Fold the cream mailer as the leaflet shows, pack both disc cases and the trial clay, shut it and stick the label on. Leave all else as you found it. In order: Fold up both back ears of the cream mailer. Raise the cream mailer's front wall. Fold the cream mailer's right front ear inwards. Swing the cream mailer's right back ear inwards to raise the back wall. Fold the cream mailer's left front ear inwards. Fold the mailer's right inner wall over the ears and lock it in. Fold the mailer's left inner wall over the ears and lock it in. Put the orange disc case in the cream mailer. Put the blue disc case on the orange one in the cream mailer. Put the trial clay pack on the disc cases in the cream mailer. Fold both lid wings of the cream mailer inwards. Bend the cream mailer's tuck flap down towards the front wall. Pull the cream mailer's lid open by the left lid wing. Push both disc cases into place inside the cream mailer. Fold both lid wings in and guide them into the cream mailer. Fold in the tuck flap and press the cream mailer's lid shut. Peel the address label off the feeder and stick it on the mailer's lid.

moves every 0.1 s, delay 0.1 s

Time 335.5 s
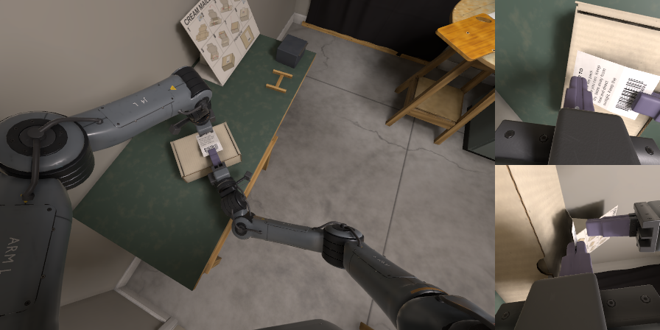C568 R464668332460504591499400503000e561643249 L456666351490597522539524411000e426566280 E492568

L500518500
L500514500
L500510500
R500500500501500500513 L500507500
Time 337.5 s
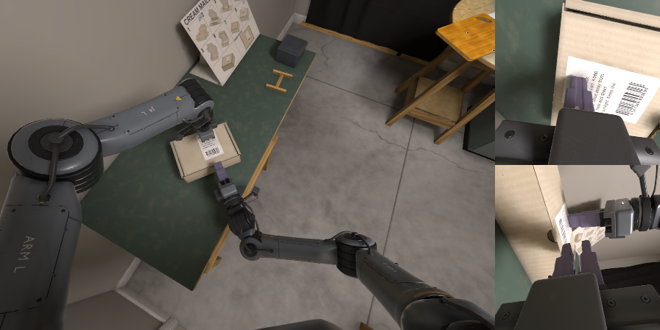C568 R472666316460503591498400503013e570645244 L457672349491597520539522411000e427570280 E492568

R509488480 L512498473490500496500
R508490483500500500540 L512502471489500495500
R506491487500500500540 L509506477491500496500
R504491490500501500540 L506509487495500498500
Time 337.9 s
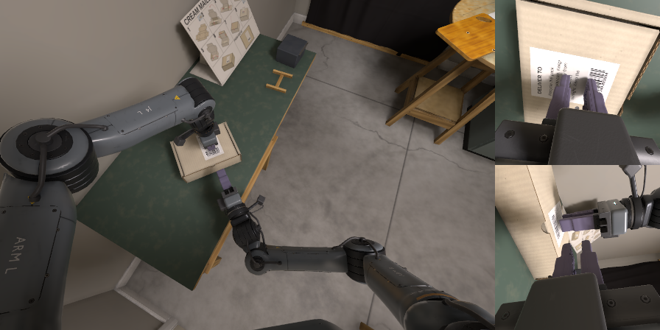C568 R476660307460504591498400503013e576646240 L462672337498600505540505409029e425570280 E492568

R504488490500500501540 L503510494497500499500
R505487488500500501540 L501508498e505502501
R506488489500500500540 L501507499500500500500
R504491490500500500540
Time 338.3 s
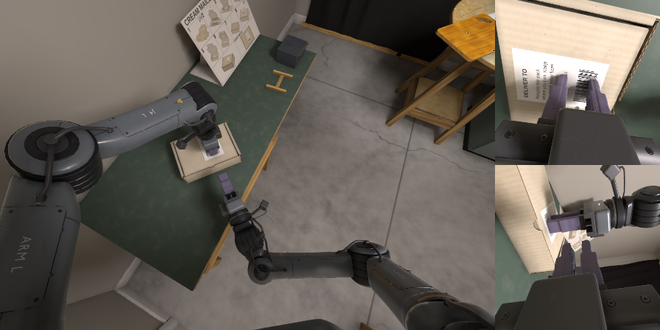C568 R477655302460504591499400504013e578646238 L463674335499600503541503409028e426571280 E492568

R503495495500500500540 L501502499
R501498498500500500540 L501498500500500500540
R500500500501500500540 L502494503500500500540
R500500500501500500540 L503492507500500500540
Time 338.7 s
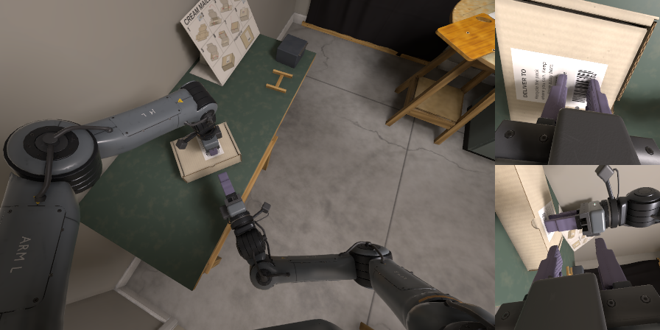C568 R478653301460504591499400503053e579646237 L464673335499600503540503409029e426570280 E492568

R500500500500500500536 L503495509500500500539
L504498510
R500500500 L505500510
L505502509
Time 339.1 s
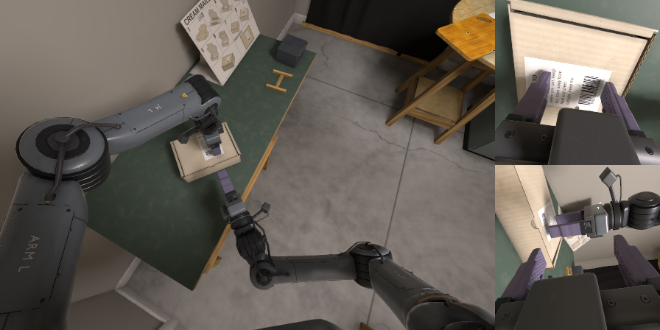C568 R478653301460503591499400503094e579646237 L465671340499600502540503409070e432571281 E492568

L503505506
L501508504
L500509502
L500507500
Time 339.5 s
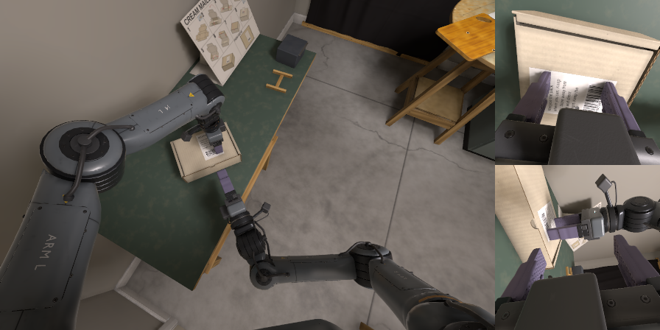C568 R478653301460503591499400503094e579646237 L466674342498600503541503409069e435573281 E492568

L501507500
L500506499
L500503499
L498498498
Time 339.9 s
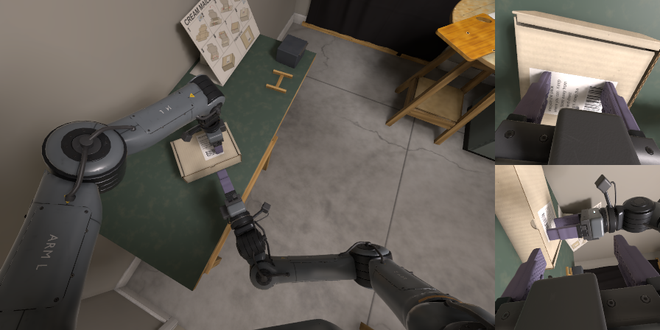C568 R478653301460503591499400503094e579646237 L466674342498600503541503409069e435573281 E492568

L492495495
L485493494
L480496493
L480500492
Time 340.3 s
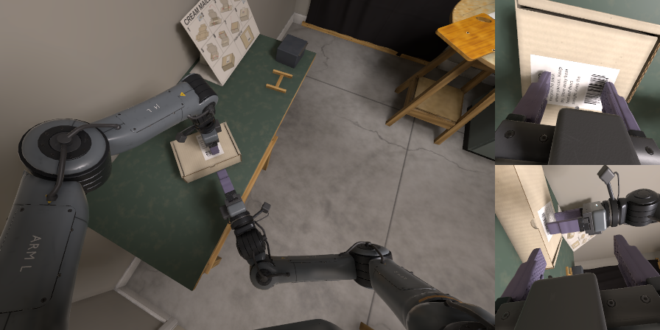C568 R478653301460503591499400503094e579646237 L462672340498600503540503409070e430571281 E492568

L486504493
L492507496
L497508498
L500507500
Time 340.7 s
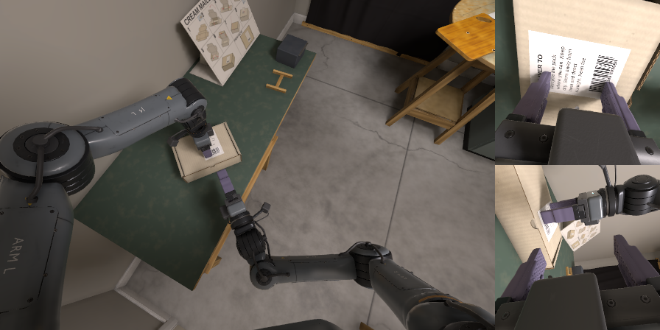C568 R478653301460503591499400503094e579646237 L456674337499600503540503409070e423571279 E492568

L500507500
hold
hold
L499500498
L496492496501500500524e490491499
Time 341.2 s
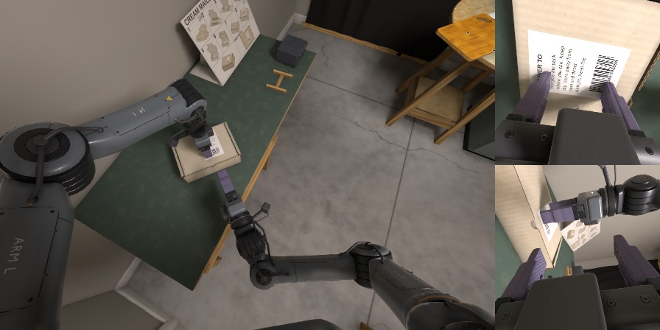C568 R483650303460503591499400503094e584643240 L461671340499600503541503409070e428568281 E492568

L489478490504500502500e475478495
L482467483507500503500
L477463477509500504500
L475464474509500504500
